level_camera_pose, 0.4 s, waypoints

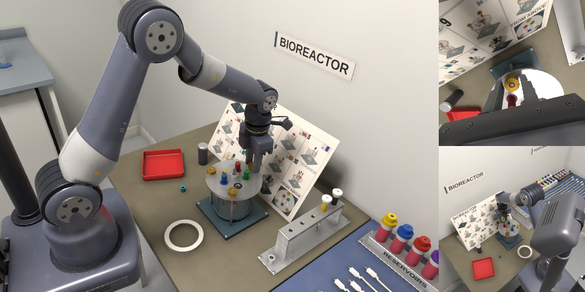R 110 613 723, -1 100 -1, 41 0 -91, 33. Base. Camera 772, 1 60 80, 100 -2 0
R528653431499600499541500409033 B500500500

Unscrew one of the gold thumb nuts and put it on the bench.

R528653431499600500454500411033
